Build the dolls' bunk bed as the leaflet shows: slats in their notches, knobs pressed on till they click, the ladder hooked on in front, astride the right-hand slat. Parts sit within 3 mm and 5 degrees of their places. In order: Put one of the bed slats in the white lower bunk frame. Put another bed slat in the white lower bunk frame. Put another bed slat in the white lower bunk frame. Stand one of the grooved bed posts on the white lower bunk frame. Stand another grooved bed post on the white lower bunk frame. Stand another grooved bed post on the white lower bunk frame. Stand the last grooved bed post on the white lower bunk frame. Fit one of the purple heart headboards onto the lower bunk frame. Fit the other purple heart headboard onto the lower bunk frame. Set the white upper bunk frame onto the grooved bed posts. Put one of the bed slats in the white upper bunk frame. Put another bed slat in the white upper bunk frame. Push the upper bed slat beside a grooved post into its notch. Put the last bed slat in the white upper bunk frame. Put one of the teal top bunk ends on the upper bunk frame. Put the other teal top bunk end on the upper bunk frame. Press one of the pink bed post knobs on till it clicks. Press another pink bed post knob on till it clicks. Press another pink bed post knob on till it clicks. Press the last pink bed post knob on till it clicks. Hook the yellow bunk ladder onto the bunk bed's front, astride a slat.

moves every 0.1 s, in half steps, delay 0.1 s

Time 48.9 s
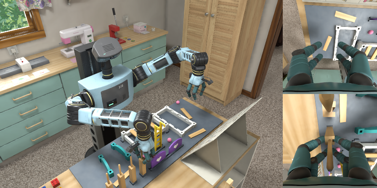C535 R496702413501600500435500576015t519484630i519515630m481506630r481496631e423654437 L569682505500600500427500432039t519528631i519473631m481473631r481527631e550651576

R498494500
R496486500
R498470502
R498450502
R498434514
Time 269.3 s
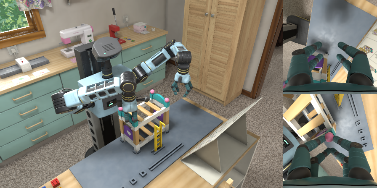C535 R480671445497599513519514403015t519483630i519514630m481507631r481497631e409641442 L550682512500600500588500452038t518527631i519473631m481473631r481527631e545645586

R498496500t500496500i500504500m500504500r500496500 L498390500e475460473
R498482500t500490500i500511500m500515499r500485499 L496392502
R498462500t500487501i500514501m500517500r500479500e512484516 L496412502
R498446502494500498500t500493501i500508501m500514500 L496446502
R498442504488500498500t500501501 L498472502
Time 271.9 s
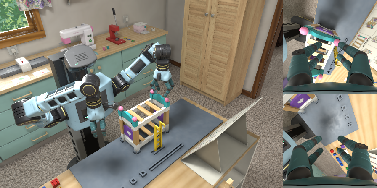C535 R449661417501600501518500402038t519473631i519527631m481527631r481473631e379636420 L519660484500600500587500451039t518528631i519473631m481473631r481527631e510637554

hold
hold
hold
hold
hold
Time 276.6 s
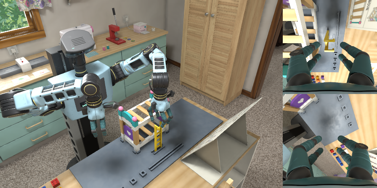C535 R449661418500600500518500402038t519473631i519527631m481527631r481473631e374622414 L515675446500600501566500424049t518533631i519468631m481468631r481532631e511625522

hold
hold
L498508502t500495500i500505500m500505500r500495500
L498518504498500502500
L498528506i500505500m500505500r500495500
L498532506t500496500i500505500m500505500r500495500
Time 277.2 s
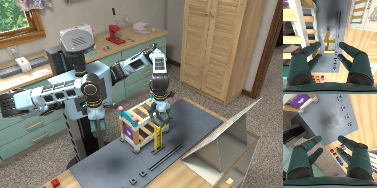C535 R449661418500600500518500402038t519473631i519527631m481527631r481473631e374622414 L515677446500600500566500425041t518528631i519471631m481471631r481529631e511625522

L498530504t500496500i500505500m500505500r500495500
L498524502t500496500i500505500m500505500r500495500
Lt500496500i500505500m500505500r500495500
Lt500496500i500505500m500505500r500495500
L500504502t500499500i500504499m500504499r500496499
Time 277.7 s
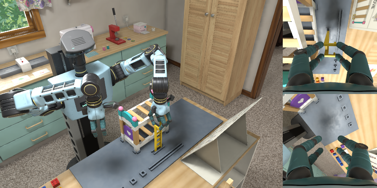C535 R449661418500600500518500402038t519473631i519527631m481527631r481473631e374622414 L514681446500600500566500424030t518523631i519477631m481477631r481523631e513627523

Lt500493498i500513496m500513496r500487496
Lt500488496i500521492m500521492r500479492
Lt500486495i500522491m500523491r500477491
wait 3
L500486502
L500462502
L498420502t500491498i500516495m500517494r500482494
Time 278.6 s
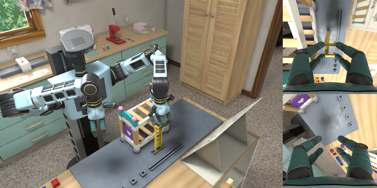C535 R449661418500600500518500402038t519473631i519527631m481527631r481473631e375622414 L515681446500600499566500425024t518520629i519481630m481480630r481521630e513627523

L498376502t500493498i500513495m500512495r500486495
L496342502t500492498i500515494m500513494r500485494
L494326504t500491497i500516494m500514494r500483493
L484318512e431454458
L469320525
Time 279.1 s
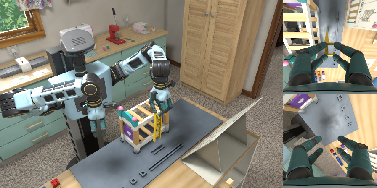C535 R449661418500600500518500402038t519473631i519527631m481527631r481473631e374622414 L515658446500600499566500425015t518517629i519486629m481487629r481516629e507621521

L441338548e426442492
L412364570502500500500t500495499i500508497m500509496r500489496e427430530
L394406585r500490496e444430568
L416446570t500503504i500494506m500490505r500505505
L451478545t500503504m500490505r500504505
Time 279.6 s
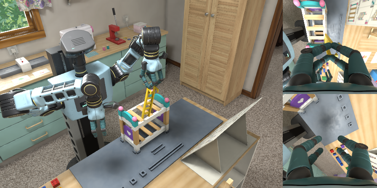C535 R449661418500600500518500402038t519473631i519527631m481527631r481473631e375622414 L503628455500600500566500425000t518509627i519497626m481494626r481506626e494609522

L481494519t500501503i500497504r500503504
Lt500497501i500501502r500498502
Lt500495500i500504500r500496500
Lt500495500i500503500r500495500
Li500501500m500501500r500498500
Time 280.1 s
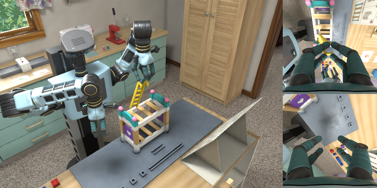C535 R450661418500600500518500402038t519473631i519527631m481527631r481473631e375622414 L497626460499600500566501425000t518509631i519494631m481485631r481508631e492606528

Lt500495497i500509496m500510497r500491496
Lt500498498i500506497m500505498r500496498
hold
hold
Li500504498r500499499
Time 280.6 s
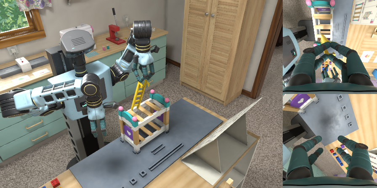C535 R449661418500600500518500402038t519473631i519527631m481527631r481473631e375622414 L497625460499600500566501425000t518508631i519495631m481488630r481503630e492606528

Rm500499500r500501500
R502498504502500498500t500504500i500494499m500494499r500507499
R504496508504500494500t500502500i500498500m500498500r500502500
R508492514506500488500t500505499i500492498m500492498r500508498
R511488520511498480500t500499500i500501500m500501500r500498500
R519482529515498472500t500499500 Lt500498499
R525478535519498465500i500503501m500504501
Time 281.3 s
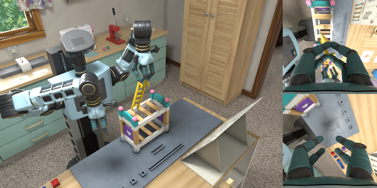C535 R451660420507600504519503402030t519476631i519523630m481522630r481478630e373622414 L497625460499600500566501425000t518508631i519495631m481488630r481503629e492606528

R531472541523498457500
R535470547527496451500 Li500503498
R539466553532496445500
R540466557534496441500e454534483
R544464561536496439500
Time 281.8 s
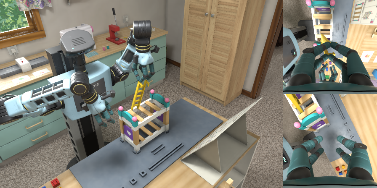C535 R459654429536591520523512404034t519475631i519525631m481525631r481475631e367627411 L497625460499600500566501425000t518508630i519495630m481488630r481503629e492606528

R546462561536496435500
R546462563536496435500
R546462561536496435500
R544464559536496439500
R542468557534496441500
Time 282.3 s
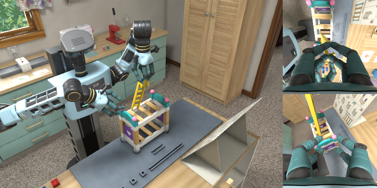C535 R469647441568561540533522408034t519475631i519525631m481525631r481475631e360634407 L497625460499600500566501425000t518508630i519495630m481488630r481503629e492606528

R539470553532496445500
R535474549527496451500
R529478541523498457500
R525480535521498465500
R519486527515498472500
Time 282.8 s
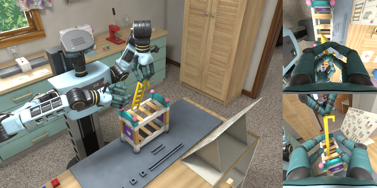C535 R477640451582527550544526414034t519475631i519525631m481525631r481475631e359643404 L497625460499600500566501425000t518508630i519495630m481488630r481503629e492606528

R513490520510498482500
R508494512506500488500
hold
hold
hold
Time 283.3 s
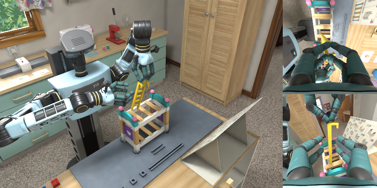C535 R479639454584515551547526416034t519475631i519525631m481525631r481475631e361646403 L497625460499600500566501425000t518508630i519495630m481488630r481503629e492606528

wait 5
R500500504
hold
hold
hold
R508502508498500500500e508488502
R516504514496502498500
R529506523
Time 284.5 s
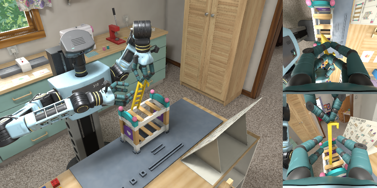C535 R480639454585515551547526416034t519475631i519525631m481525631r481475631e361646403 L497625460499600501566501425000t518508630i519495630m481488630r481503629e492606528

R537506527
R539506527
R535506523
R525506519
R518502514
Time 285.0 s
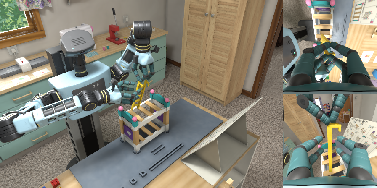C535 R487640458585515551546525415034t519475631i519525631m481525631r481475631e368641404 L497626460499600501566501425000t518508630i519495630m481488630r481503629e492606528

hold
hold
R500500502
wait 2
R498500502500498500500t500504500i500495500m500495500r500505500
hold
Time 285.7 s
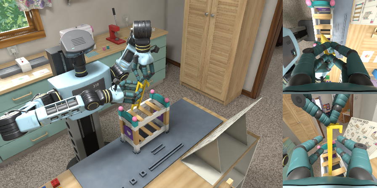C535 R488640459585515551546525415034t519475631i519525631m481525631r481475631e371639404 L497625460499600500566501425000t518508630i519495630m481488630r481503629e492606528

Rt500504500i500495500m500495500
Rt500504500i500495500m500495500r500505500
Rt500504500i500495500m500495500
Rt500504500i500495500m500495500r500504500
Rt500504500i500495500m500495500r500504500
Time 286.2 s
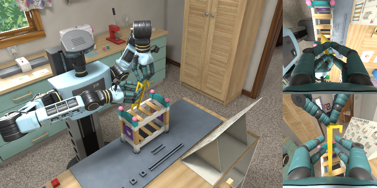C535 R488641459585515551547525415020t519481631i519518631m481518631r481482631e371640404 L497625460499600500566501425000t518508630i519495630m481488630r481503629e492606528

Rt500504500i500495500m500495500r500504500
Rt500504500i500495500m500495500r500504500
Rt500504500i500495500m500495500r500504500
Rt500500501i500499500m500499500r500501500
Rt500507497i500487494m500487494r500513495
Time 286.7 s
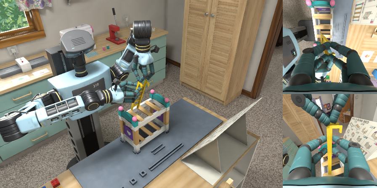C535 R488641459585515551547525415009t519487631i519512631m481512632r481486631e371640404 L497625460499600501566501425000t518508630i519495630m481488630r481503629e492606528

Rt500516492i500475486m500475486r500525487
Rt500522488i500468479m500468479r500532480
Rt500520489
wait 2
Lt500501500i500501499m500499500r500502500
L500498502t500511501i500489501m500492501r500513502
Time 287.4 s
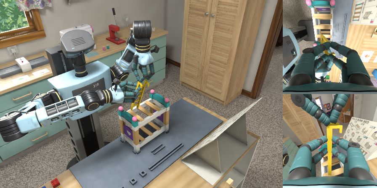C535 R488641460585515551547525415005t519489630i519510630m481510630r481488630e371640404 L497625460499600500566501425000t518508630i519495630m481488630r481503629e492606528

L500496502t500520501i500477501m500483501r500525502
L500494502t500522500i500474501m500480501r500527501
L500492502t500514500i500482500m500479502r500519500
Ri500472482 L500490502m500478502
R500500498 L500488504t500502500m500477502
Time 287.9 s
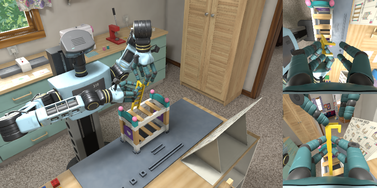C535 R488640460585514551547524415005t519487630i519509630m481510630r481488630e371640404 L498625460500600500566500425046t518532631i519470631m481480629r481530631e492606527

L498486504m500475501
L498484504m500474501e484494492
L500482504m500473501e476492489
Lm500471500e476492489
L498486506m500470500
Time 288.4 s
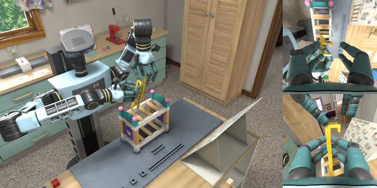C535 R488639460585514552548524415005t519486630i519508630m481510630r481488630e371640404 L499624459500600500566500425049t518533631i519468631m481476630r481533631e490605526

Lm500469499
Ri500474484m500470481 L496488508m500468499
Lm500467498
Lm500466498
Ri500472481m500469480 L496490508502502504500m500465498
L498492506498502502500m500464497
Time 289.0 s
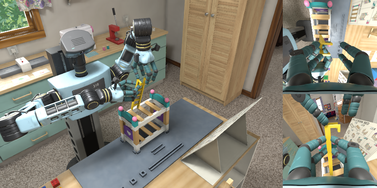C535 R488639460584514552548524415005t519486630i519508630m481510630r481488630e371640404 L499623459502600499566498425049t518533631i519468631m481474630r481533631e488604526

L498494504494502498500m500463497
L500496502492502496500m500463496
L500496502490502494500m500463496
L500498502490502492500e511500518
L500500500488502492500m500465496
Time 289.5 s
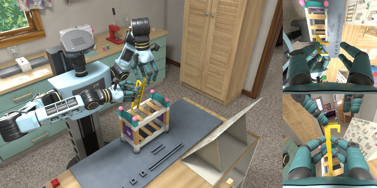C535 R488640460584514552548524415005t519486630i519508629m481509630r481488630e371640404 L500623458507600493566490425049t518533631i519468631m481467630r481533631e488603529

L500500500490502494500
L498502502492502496500m500469496
L498502502496500498500
L496502504498500498500m500472497
Lm500474497
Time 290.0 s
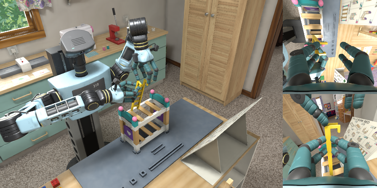C535 R488641460584515552548524415005t518486630i519508630m481509630r481488630e371641404 L500624457512598486565481426049t518533631i519468631m481462630r481533631e490603534

L496502504
Lm500476498
Lm500477499
Lm500478499
Lm500479499
Lm500480499
Lm500480499
L496500504500502498500m500481499
L496498506494502496500m500482500e510502510
L494496506490502492500
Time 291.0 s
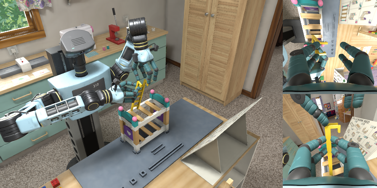C535 R488641460584515552547524415005t518486630i519508630m481509630r481488630e371641404 L500624457513598485565481426049t518533631i519468631m481463631r481533631e490603534

L494496508486500488500m500483500e515504526
L494494508484500486500m500484500e515504528
L494494508484500486500m500485500e517504530
L494494508484502488500m500486500e515504528
L494496508486502488500m500487499e513504524
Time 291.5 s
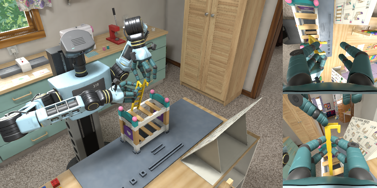C535 R488641460584515552547524415005t518486630i519508630m481509630r481488630e371641404 L500622457520595476563469429049t518533631i519468631m481463632r481533631e492603539

L494498506490500490500m500488499e513506518
L494498506494500492500m500489499
L496500504496500496500m500490499
Lm500491500
Lm500492500
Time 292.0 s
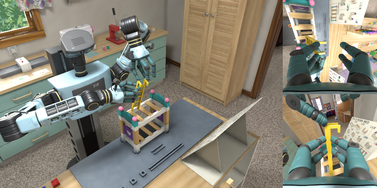C535 R488641460584515552547524415005t518486630i519508630m481510630r481488630e371641404 L500621458526592470561460431049t518533631i519468631m481463632r481533631e494604543

Lm500493500
Lm500494500
Lm500495500
hold
Lm500496500
Lm500497500
L498498504
Lm500497500
L496496506m500498500
L496494508
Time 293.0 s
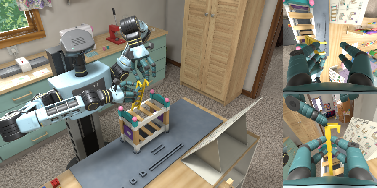C535 R488640460585515551547524415005t518486630i519508630m481509630r481488630e371640404 L499621458526592470561460431049t518533631i519468631m481465631r481533631e494604543

L496494508m500499500
L496494508m500499499
L496492508
L496492508
L496492508m500499499
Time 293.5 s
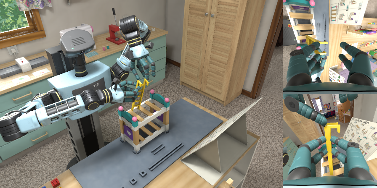C535 R488640460585514551547524415005t518486630i519507629m481510630r481488630e371640404 L499621459526592470561460431049t518533631i519468631m481466631r481533631e494604544

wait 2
L498494506
Ri499473482 Lm500500499
hold
L498494506498502498500e508506498
L496492506494502496500e512508506
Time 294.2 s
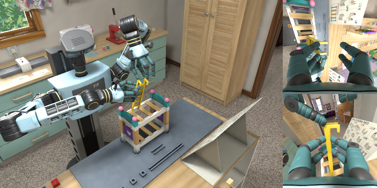C535 R488640460585514551547524415005t518486630i519507629m481510630r481488630e371640404 L499621459527591469561460431049t518533631i519468631m481466631r481533631e494604544

L496492508490502492500e514510512
L494490508488500490500m500501500e514508516
L494490508486500488500e513508518
L494490508486500488500e515510518
L494492508486502488500m500503499e516510516
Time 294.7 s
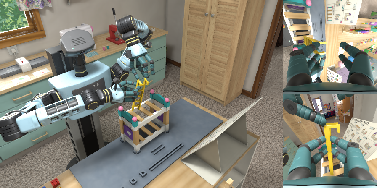C535 R488640460585514551547524415005t518486630i519507629m481509630r481488630e371640404 L499620459532587463558451435049t518533631i519468631m481466632r481533631e496605546

L494494508486502490500e516512516
L496494508490502490500m500504499e514510510
L496494508492500494500e514510504
L498494506496500496500m500505499
L498496504m500506499
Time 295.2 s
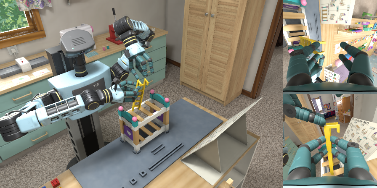C535 R488640460585514551547523415005t518485630i519507629m481510630r481488630e371640404 L498619460538582456554442439049t518533631i519468631m481464632r481533631e499607549

Lm500507498
hold
Ri499474483m499470480r499531480 Lm500508498
Lm500509498
hold
Lm500510498
hold
L498496502504502502500m500511497
L498498500508502506500
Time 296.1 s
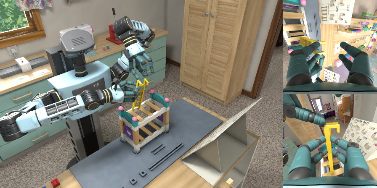C535 R489640460585514551547524415005t518485630i519507629m481510630r481488630e371640404 L498619460538582456554442439049t518533631i519468631m481465631r481533631e500608549

L496498498512502510500m500511497
L496498496514500512500m500511497
L494496496512500510500m500511497
L492496496512500510500
L492496496510502508500
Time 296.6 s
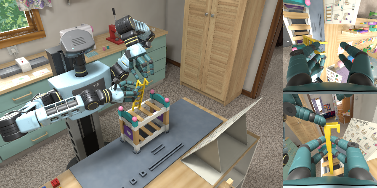C535 R488640459585514551547524415005t518486630i519507629m481510630r481488630e371640404 L498620459532587463557451435049t518533631i519468631m481467631r481533631e499607545

L492494496508500508500
L492494498m500509498
L490494498502500506500
hold
hold
